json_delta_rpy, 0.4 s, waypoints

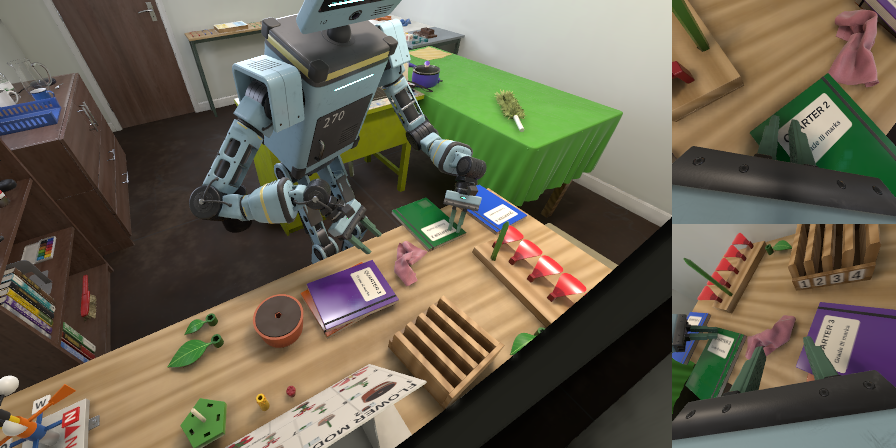R 441 -241 135, 69 31 -65, 21 -95 -24, 53. L 547 75 32, 23 -57 -79, -93 -37 0, 15. Base. Camera 819 -727 796, -53 49 -69, 71 71 -4

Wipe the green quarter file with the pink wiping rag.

{"right": {"position": {"x": 28.6, "y": 74.0, "z": -38.6}, "rotation": {"roll": -13.2, "pitch": 3.8, "yaw": 2.8}}, "left": {"position": {"x": -0.1, "y": 0.1, "z": -3.0}, "rotation": {"roll": 0.1, "pitch": 0.2, "yaw": 0.0}}}
